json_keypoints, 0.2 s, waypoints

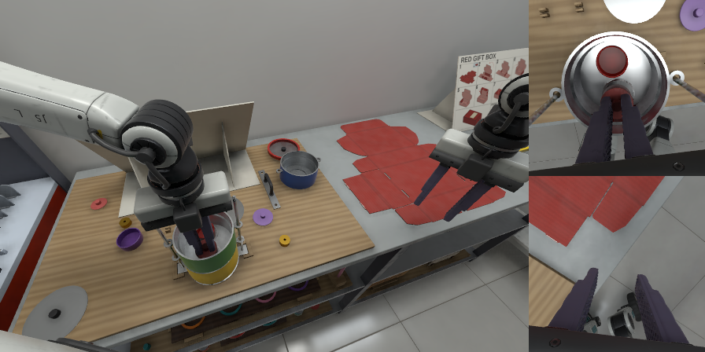R 517 -289 141, 0 0 -100, -54 -84 0, 49. L 324 177 131, -1 -1 -100, 51 -86 0, 12. Base. Head 13 45. Camera 149 18 529, 69 15 -71, 22 -98 0
{"right": {"points": [516.9, -288.8, 261.0, 535.5, -259.9, 140.9, 498.2, -318.5, 141.1]}, "left": {"points": [324.9, 177.7, 250.6, 331.9, 163.0, 130.6, 315.6, 191.0, 130.6]}, "base": [0.0, 0.0, 0.000], "head": [0.220, 0.785]}

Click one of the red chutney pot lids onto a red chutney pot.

{"right": {"points": [516.9, -288.8, 260.7, 535.6, -259.9, 140.6, 498.3, -318.5, 140.8]}, "left": {"points": [325.7, 176.9, 243.1, 329.6, 167.4, 123.1, 319.4, 185.0, 123.1]}}
